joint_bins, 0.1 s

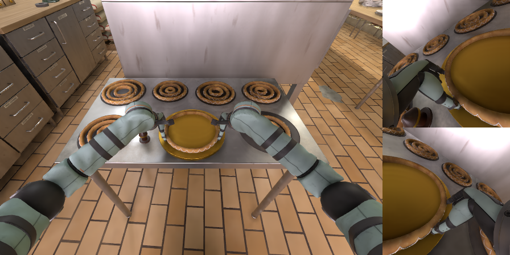R joints 59 32 -35 83 53 -81 80, 660 -110 25, 4 26 -97, 99 -12 1, 44, tips 10 0 105, 12 75 107, 6 38 53. L joints 60 31 -36 83 53 -82 81, 660 102 24, 4 -26 -97, -99 -12 -1, 51, tips 8 3 104, 12 -84 105, 5 -37 61. Torso joints 163. Base. Head 0 33. Camera 204 0 517, 69 0 -72, 0 -100 0

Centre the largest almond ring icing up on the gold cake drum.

127 130 129 130 130 127 127 142 128 124 127 128 132 127 128 128 131 127 130 129 130 130 127 127 171 128 130 128 128 127 127 128 128 128 128 128 128 128 128 128
